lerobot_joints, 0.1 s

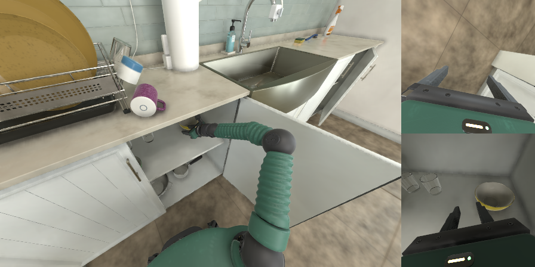R joints 50 52 54 95 105 -1 16, 724 -232 595, 79 28 -54, 42 -90 15, 46. L joints 129 54 22 137 -25 -9 24, 75 486 322, 33 15 -93, 84 40 36, 110. Torso joints 206. Base. Head -26 45. Camera 105 -35 1196, 64 -31 -70, -43 -90 0
{"right_j1.pos": 50.0, "right_j2.pos": 52.4, "right_j3.pos": 53.6, "right_j4.pos": 95.2, "right_j5.pos": 105.5, "right_j6.pos": -0.9, "right_j7.pos": 16.3, "right_grip.pos": 42, "left_j1.pos": 129.1, "left_j2.pos": 53.6, "left_j3.pos": 22.1, "left_j4.pos": 136.7, "left_j5.pos": -24.6, "left_j6.pos": -8.5, "left_j7.pos": 24.0, "left_grip.pos": 100, "t1.pos": 205.6, "forward.pos": 0.0, "left.pos": 0.0, "turn_left.pos": 0.0, "pan.pos": -25.7, "tilt.pos": 44.6}

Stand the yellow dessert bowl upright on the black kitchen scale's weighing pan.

{"right_j1.pos": 48.6, "right_j2.pos": 53.0, "right_j3.pos": 51.9, "right_j4.pos": 93.7, "right_j5.pos": 105.8, "right_j6.pos": 0.1, "right_j7.pos": 17.0, "right_grip.pos": 42, "left_j1.pos": 129.1, "left_j2.pos": 53.6, "left_j3.pos": 22.1, "left_j4.pos": 136.8, "left_j5.pos": -24.6, "left_j6.pos": -8.6, "left_j7.pos": 24.0, "left_grip.pos": 100, "t1.pos": 205.6, "forward.pos": 0.0, "left.pos": 0.0, "turn_left.pos": 0.0, "pan.pos": -25.8, "tilt.pos": 44.6}
